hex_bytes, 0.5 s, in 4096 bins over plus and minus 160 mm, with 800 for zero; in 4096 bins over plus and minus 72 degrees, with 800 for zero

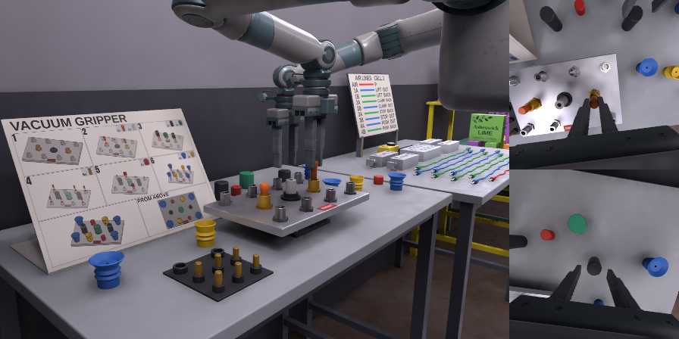R 95 251 1274, 0 100 0, 68 0 74, 62. L 149 203 1030, 0 100 -1, 68 0 74, 20. Base. Camera 340, 0 21 98, 100 0 0

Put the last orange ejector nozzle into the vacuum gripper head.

80080080080080080084780580191C800800800ECC800800800
